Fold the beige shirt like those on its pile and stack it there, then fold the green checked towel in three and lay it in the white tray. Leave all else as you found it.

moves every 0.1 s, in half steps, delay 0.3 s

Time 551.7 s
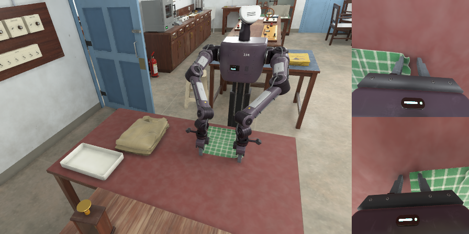C533 R525731499500600503534497594040e520623563 L580731481501600503466503406035e633628518

R501500504500500500495 L501502504498500501495
R502500506 L502502506
R503502508498500501495 L503502508500500500490
R503502508 L503502508
R501502508499500498495 L505502507500500500495
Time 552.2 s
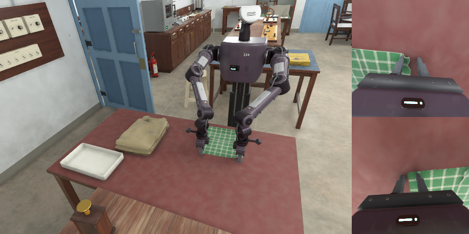C533 R525731500501600503534497594030e520623563 L580731481501600502466503406035e634628517

R502502510 L505502509
R501502508500500500493 L505502507498498501495
R502502512 L505502509
R504502511500500500495 L505502507500500500494
R504502511 L503502509
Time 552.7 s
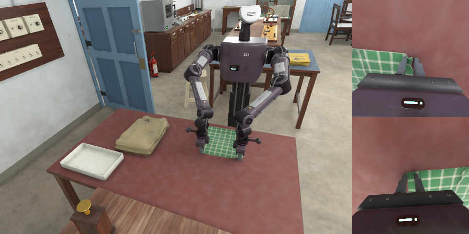C533 R526731501501600502534497594015e518622564 L581731482501600503466503406016e636628517

R504502511500500500497 L503502508500500500497
R502502512 L505502509
R504504511 L506502511
R505504513 L506502511
L505502509
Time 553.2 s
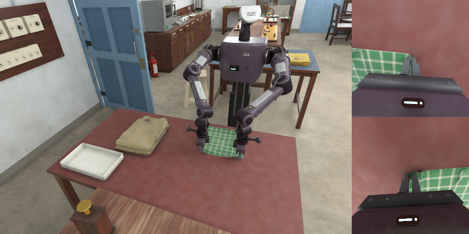C533 R526731502501600502534498594006e516622565 L581731483501600503466503406005e637628516

hold
hold
hold
hold
hold
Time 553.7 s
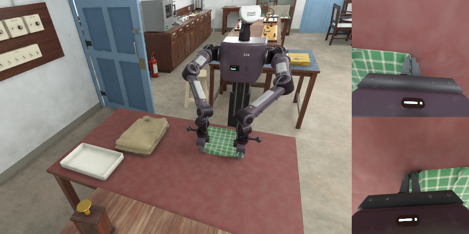C533 R527731503501600502534498594006e515621565 L581731484501600502466503406004e638628516

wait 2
R502496510 L503494508
R504488511 L504486511
R505478513 L506476511500500500495
R506472515500500500495 L507472512
R506470517 L508470516
R506472517 L508474516
R504482511 L504484511
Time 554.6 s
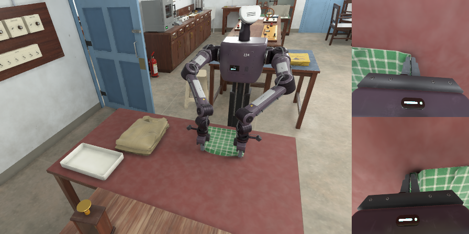C533 R527728505501600502534498594003e512619567 L582728486501600503466503406003e641625515

hold
hold
hold
hold
R497498491502500499530
